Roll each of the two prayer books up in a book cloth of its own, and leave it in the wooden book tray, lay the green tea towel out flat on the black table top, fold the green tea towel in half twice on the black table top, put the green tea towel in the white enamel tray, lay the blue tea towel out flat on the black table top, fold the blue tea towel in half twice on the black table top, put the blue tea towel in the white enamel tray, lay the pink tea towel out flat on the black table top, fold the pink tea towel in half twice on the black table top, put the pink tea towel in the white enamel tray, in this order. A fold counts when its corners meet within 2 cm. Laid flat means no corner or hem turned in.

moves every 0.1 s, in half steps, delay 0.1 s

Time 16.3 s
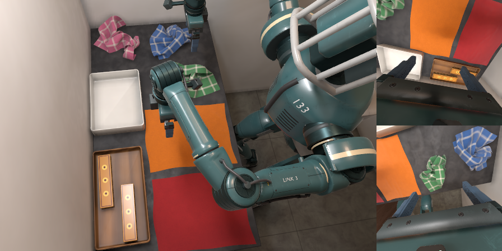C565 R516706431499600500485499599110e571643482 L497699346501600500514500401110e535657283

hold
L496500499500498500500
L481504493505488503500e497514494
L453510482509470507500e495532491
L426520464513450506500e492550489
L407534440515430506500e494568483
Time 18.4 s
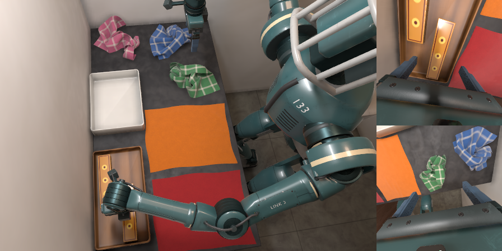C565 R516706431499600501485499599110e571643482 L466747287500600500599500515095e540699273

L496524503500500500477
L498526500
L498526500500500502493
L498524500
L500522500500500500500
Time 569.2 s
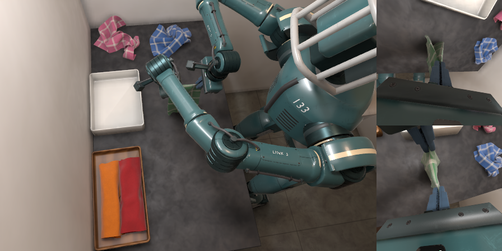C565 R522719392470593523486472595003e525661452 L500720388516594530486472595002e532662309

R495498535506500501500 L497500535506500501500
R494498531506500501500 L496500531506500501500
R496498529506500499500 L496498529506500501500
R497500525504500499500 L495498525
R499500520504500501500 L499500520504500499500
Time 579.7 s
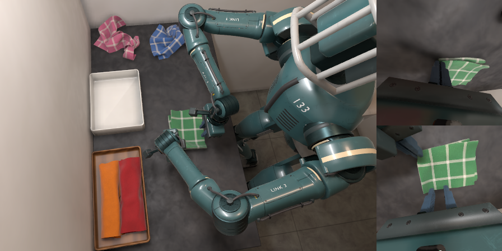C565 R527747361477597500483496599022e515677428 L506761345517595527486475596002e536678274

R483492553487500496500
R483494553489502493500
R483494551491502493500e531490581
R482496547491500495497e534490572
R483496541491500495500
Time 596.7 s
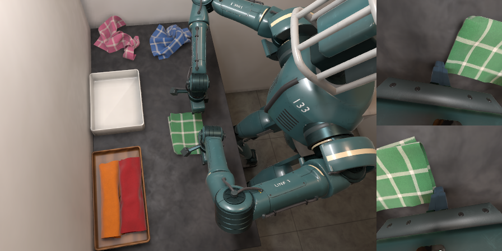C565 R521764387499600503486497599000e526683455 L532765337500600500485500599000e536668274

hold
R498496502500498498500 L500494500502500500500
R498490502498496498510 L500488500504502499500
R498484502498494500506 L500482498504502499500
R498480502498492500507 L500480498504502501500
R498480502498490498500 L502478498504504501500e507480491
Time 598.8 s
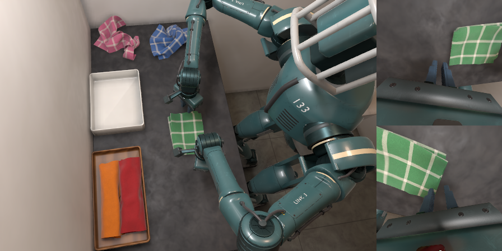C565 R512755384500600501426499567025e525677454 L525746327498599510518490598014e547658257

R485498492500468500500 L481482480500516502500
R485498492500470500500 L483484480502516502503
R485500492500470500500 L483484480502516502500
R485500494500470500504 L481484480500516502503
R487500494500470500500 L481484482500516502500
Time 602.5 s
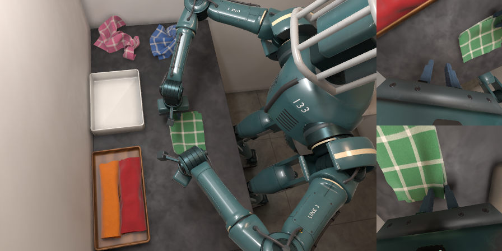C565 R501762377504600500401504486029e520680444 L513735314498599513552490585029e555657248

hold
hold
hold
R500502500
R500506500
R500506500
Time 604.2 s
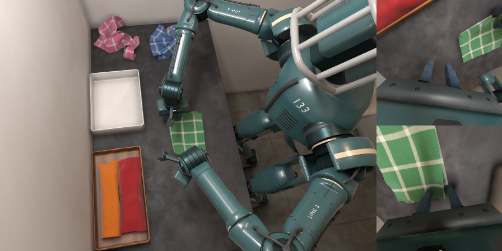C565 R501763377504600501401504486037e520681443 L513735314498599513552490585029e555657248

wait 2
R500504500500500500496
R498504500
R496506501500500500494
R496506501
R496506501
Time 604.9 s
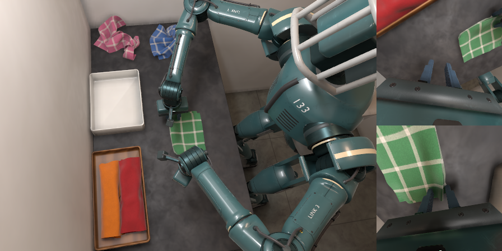C565 R501763377505600501401505485030e519681443 L513735314498599513552490585029e555657248

hold
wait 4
R500504502500500500504
R502504502
R504506501500500500506
hold
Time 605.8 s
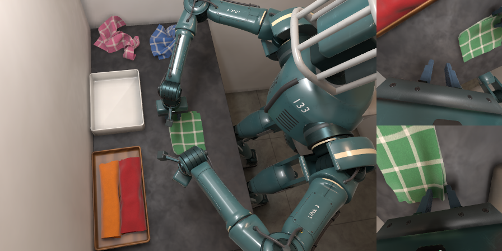C565 R501763377505600501401505485037e519681443 L513735314498599513552490585029e555657248

R504506501
hold
hold
hold
R504500501
R504492501500500502500
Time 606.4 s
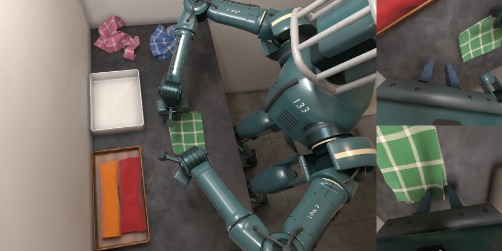C565 R501763377505600501401505485037e519681443 L513735314498599513552490585029e555657248

R502484500
R500480500499500504500
R502482498
R504486497500500502503
R507492495
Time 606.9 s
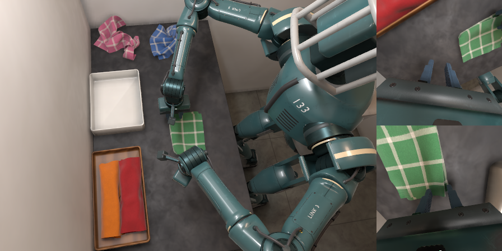C565 R502759377502600500401502485040e520679444 L513735314498599513552490585029e555657248

R509496495500500502507
R515498492
R523498489500500502506
R526500486
R526500484500500500505
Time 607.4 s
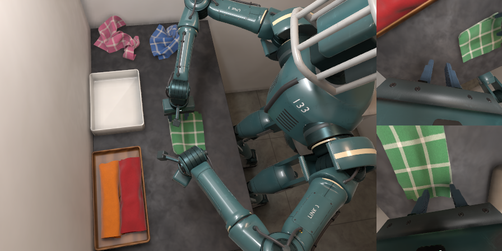C565 R507758374500600500401500485050e519679443 L513735314498599513552490585029e555657248

R526500484
R524498487
R519500489
R513500492498500500503
R509502495
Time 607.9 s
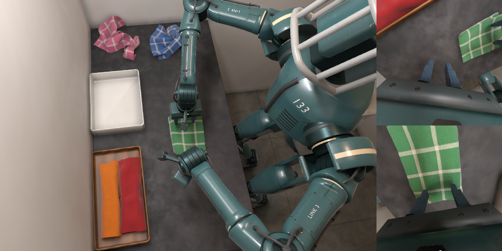C565 R512758371500600500401500485058e519679441 L513735314498599513552490585029e555657248

R506506497500500500500
R504510497
R504510497
R504512497e497498492
R502512498e497500494 Le498496502
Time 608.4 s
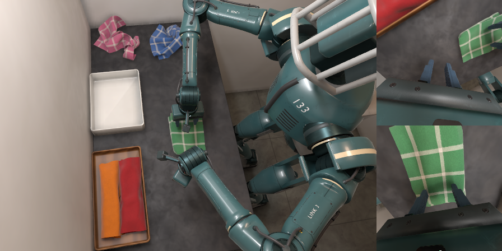C565 R514761370500600500401500485058e518680440 L513736314498599513552490585029e555657248

R500508498
R500508500
hold
hold
R502500500
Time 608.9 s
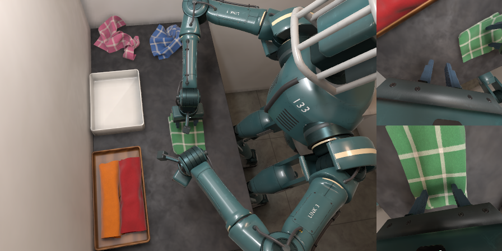C565 R514762370500600500401500485058e518681440 L513735314498599513552490585029e555656248

hold
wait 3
R500502500
R500504500
R500506500
R500506500
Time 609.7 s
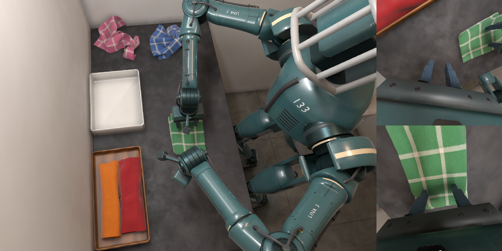C565 R514763370500600500401500485058e518681439 L513735314498599513552490585029e555656248

R500504500
R500504500
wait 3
R500502502
R499502508500502500500
R498504516
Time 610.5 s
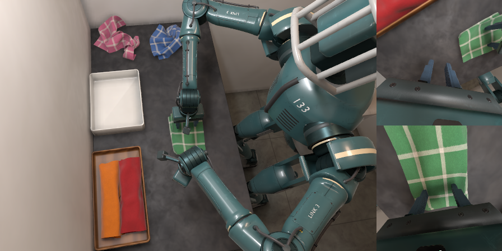C565 R514763370500600500401500485058e518682440 L513735314498599513552490585029e555656248

R499504522500504500500
R498504529
R496504533500504500500
R497504535500506500500
R499504536502506500500
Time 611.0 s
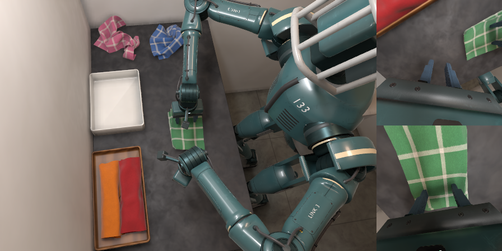C565 R513763377500600499401500489058e521681447 L513735314498599513552490585029e555656248

R497504539502506500500
R497504539500506500500
R498504541500508500500
R499504538500508500500
R499504538502508500500
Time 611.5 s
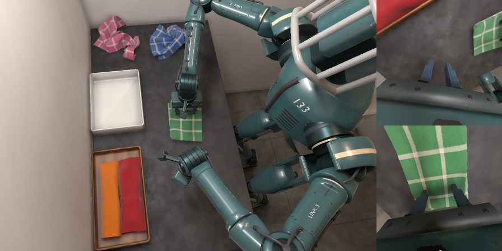C565 R512763386500600500400500495058e526681455 L513735314498599513552490585029e555656248

R499504538502508500500
R499504536500510500500
R499504536500510500500
R501504538502512500500
R503504540502514500500
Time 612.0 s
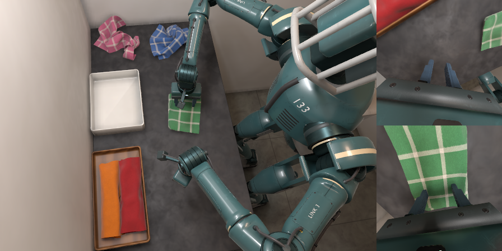C565 R512763396500600500400500504058e531680463 L513735314498599513552490585029e555656248

R503504540500514500500
R503504540500514500500
R503504540502516500500
R505504540502516500500
R505504540500518500500
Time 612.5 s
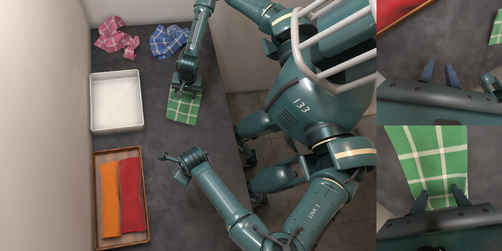C565 R513763406500600500402500518058e538680471 L513735314498599513552490585029e555656248

R505504540500518500500
R507504539502518500500
R507504537502518500500
R507504535500518500500
R509504535500518500500
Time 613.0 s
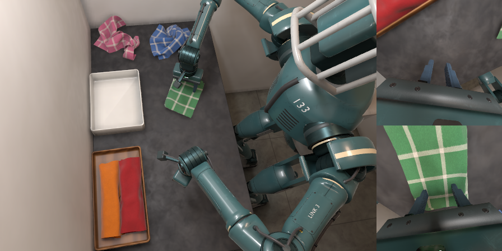C565 R514763416500600500406500534058e546680477 L513735314498599513552490585029e555656248

R509504537502518500500
R511504537502520500500
R511504537500520500500
R513504537500520500500
R513504537502522500500
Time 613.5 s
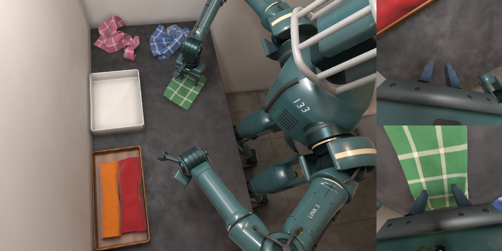C565 R517763424500600499412500548058e555679483 L513735314498599513552490585029e555656248

R515504534502522500500
R515504534500522500500
R517504534500522500500
R517504534502524500500
R516504530502522500500
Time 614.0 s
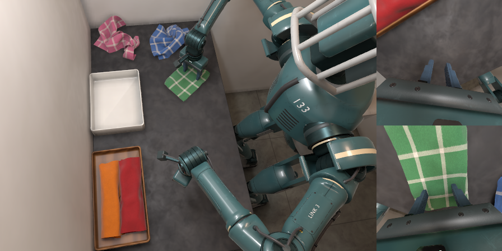C565 R521763434500600500426500567058e564679487 L513735314498599513552490585029e555656248

R518504528500522500500
R520504526500522500500
R519504524502520500500
R519504522502520498500
R521504519500520498500
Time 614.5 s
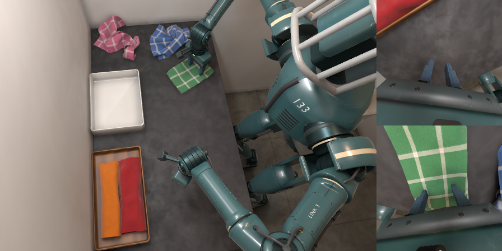C565 R525763439500600500438500578058e572678490 L513735314498599513552490585029e555656248

R523504519500520500500
R525504517502522500500
R526504517502522500500
R529504518500522500500
R528504516500522500500
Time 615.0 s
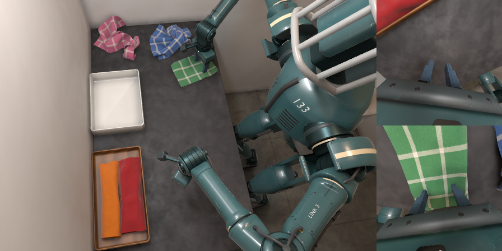C565 R531763444500600500454500589058e581677491 L513735314498599513552490585029e555656248

R528504516502520498500
R526504515502520498500
R526504515500520500500
R526504515500518500500
R526504513500516500500
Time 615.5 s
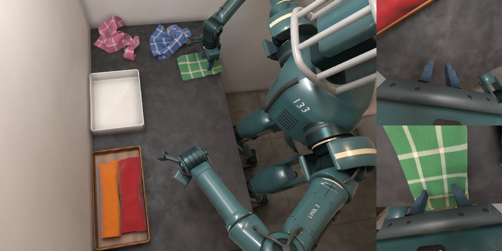C565 R538764448500600500471500596058e589676492 L513735314498599513552490585029e555656248

R522504511500514500500
R517504510502512498500
R515504508502510498500
R511504507500508500500
R507504505500506500500
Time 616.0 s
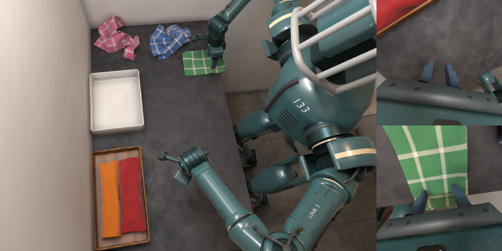C565 R542764450500600500482500598058e595675492 L513735314498599513552490585029e555656248

R505504503
hold
hold
hold
R502496502500498500500
R502490502498496500500
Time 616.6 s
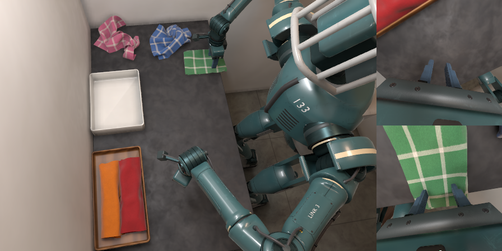C565 R543763450500600499483501598058e596675492 L513736314498599513552490585029e555656248

R500482502496494501500
R500478502496492503500
R500478502495490505500
R502482502494490503500
R500486502495488505500
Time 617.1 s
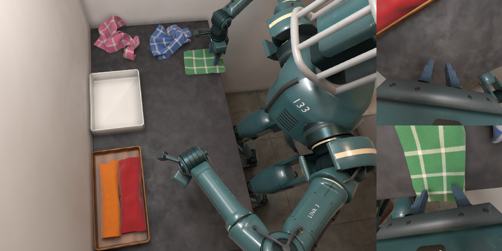C565 R543758451498600495474504597058e602673491 L513735314498599513552490585029e555656248

R503492504495486505500
R505494503495482507500e527500494
R505492503495480507500
R505492505495478509500
R505494505495476511500
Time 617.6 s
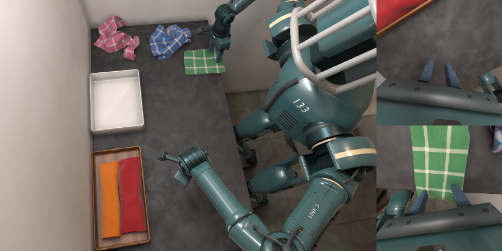C565 R544756452493599490459506591058e609672490 L513735314498599513552490585029e555657248

R507494505494474513500
R509494505496472513500
R509496507496472515500e543496486
R509496505496470515500e538500485
R507496505498470516500
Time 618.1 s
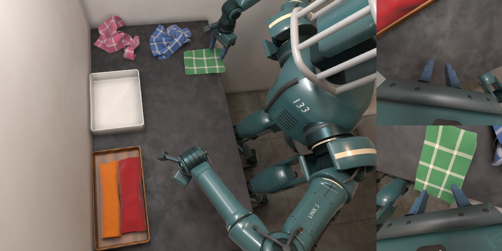C565 R547754453483597482433502574058e620671487 L513736314498599513552490585029e555657248

R509496505498470516500
R509496505500470518500
R509498505502472518500
R508498503502472518500
R508498503502474518500e532502482
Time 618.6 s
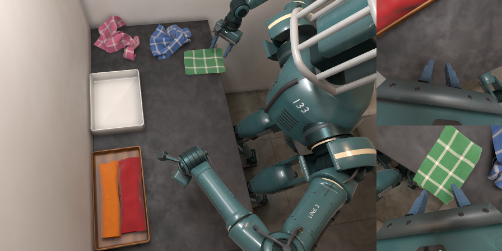C565 R549753455474594477418490556058e628668482 L513735314498599513552490585029e555657248

R508498503504476516500
R508500503504476516500
R508502501506476517500
R508502501506478517500e518484487
R508502499508478517500e509476491
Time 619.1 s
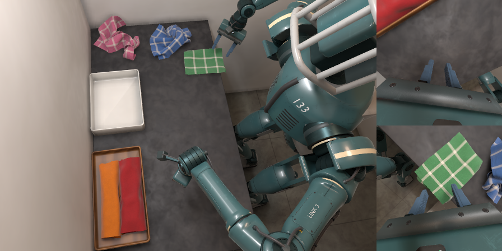C565 R551753455464590475410474536058e635667478 L513735314498599513552490585029e555656248

R508504501511478519500e505466493
R508504499513478520500e501466494
R510504499513478520500e497468494
R510506499515480520500e495474495
R508506501515482518500e490474499
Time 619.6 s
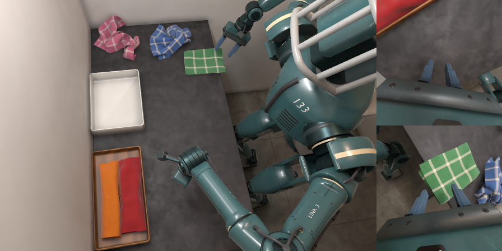C565 R554755455452585478412453511058e635659477 L513736314498599513552490585029e555657248

R508508499514482516500e488476504
R508508497514484516500e498492498
R506508497512486514500e515510492
R504508497510490511500e525522489
R504508499509494507500
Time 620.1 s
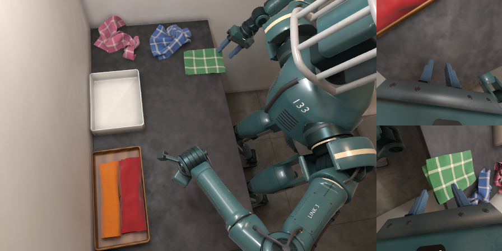C565 R555757455444581480418442495058e636658475 L513735314498599513552490585029e555657248

R502510498509496505500
R499510496506498503500
R495512495504500501500e523538489
R491514495504502499500e513544492
R487516496504502499500e517548492
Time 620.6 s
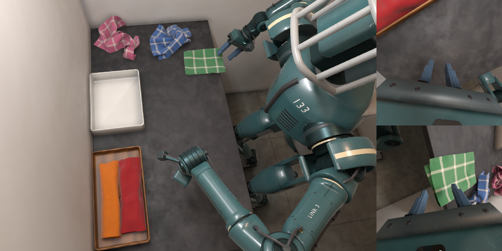C565 R554760454442580484420441490058e643669472 L513735314498599513552490585029e555657248

R485518494504502499500e511554492
R483518494506502501500e505550495 Le500500500
R481516495
R483514494504500501500
R487512496504500499500e496530501
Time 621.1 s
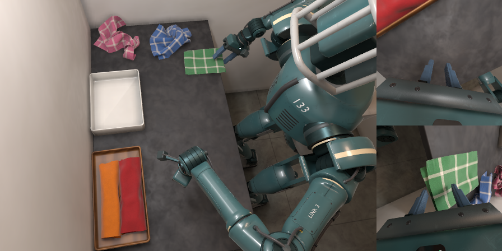C565 R550765452442580489420440489058e645681471 L513735314498599513552490585029e555657248

R492508497e494518503
R496504499502500500500e492508503
Re498502500
hold
hold
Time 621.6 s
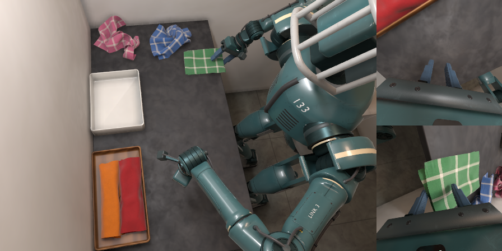C565 R549766452442581490420441488058e644684471 L513735314498599513552490585029e555656248

hold
R496500501500502500500e497500505
R492500499e491504507
R490500497e491506507
R492500497e491500509
R496498499502500500500e493494509
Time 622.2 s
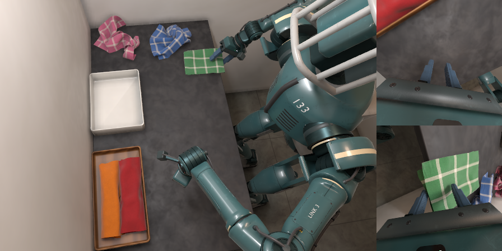C565 R547766452442581491420441489058e642684473 L513735314498599513552490585029e555656248

R498496500502500500495e491490509
R498492500e491486509
R498490498500500500491e491484509
R498488498e495484507
R500490500500500500494e497482506
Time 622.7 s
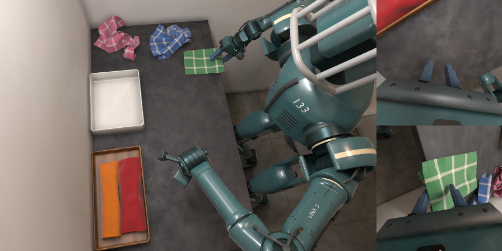C565 R546764451442581491420441488047e640681475 L513735314498599513552490585029e555656248

R502492502e493484505
R502494502500500500491e493482507
R504494499e496486503
R506494499500500500491e498484502
R506494501e500484500
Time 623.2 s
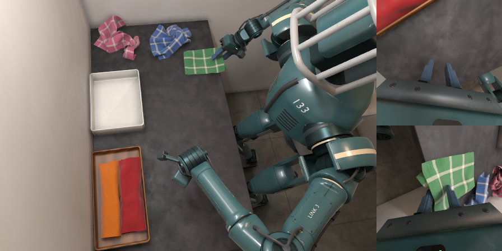C565 R547762451442581491420441488024e639676476 L513735314498599513552490585029e555657248

R506498501498500500490e494484503
R506500501500500500490e494488503
R506502501500500500493e496490503
R508502501e500490500
R508504501500500500493e500492500
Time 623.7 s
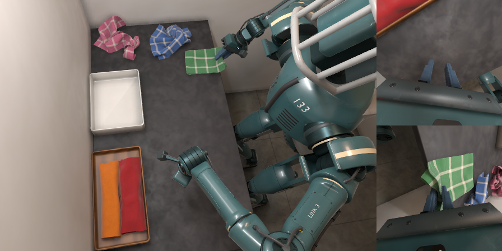C565 R549762452442581491420441488013e638673477 L513736314498599513552490585029e555656248

Re496494503
R502502502
R502502502
hold
hold
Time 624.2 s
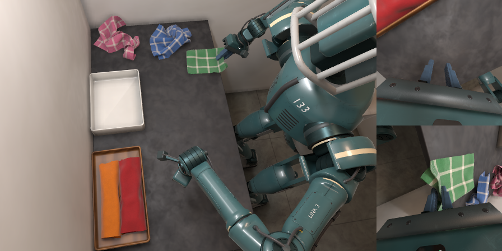C565 R550762452442581491420441488011e638672477 L513735314498599513552490585029e555656248

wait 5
R498500500500500500505
R496498499500500500510
R494496499500500500507
R492494499500500500506
R494496499
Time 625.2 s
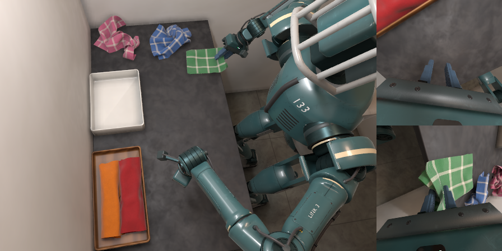C565 R548761452442581491420441488026e637672477 L513735314498599513552490585029e555656248

R496498499500500498511
R500498500
R506498501500500500504
R512500502498500502500
R516500502498500502503
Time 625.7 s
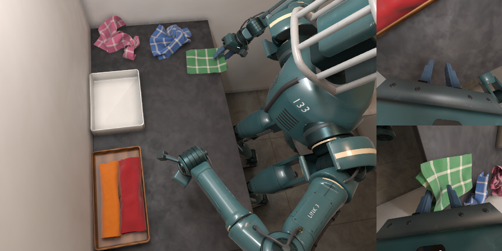C565 R550761452442581491420441489039e637670477 L513735314498599513552490585029e555656248

R521500503498500500500
R523500503496500501503
R523502503496500503500
R521502503
R518500502498498502500
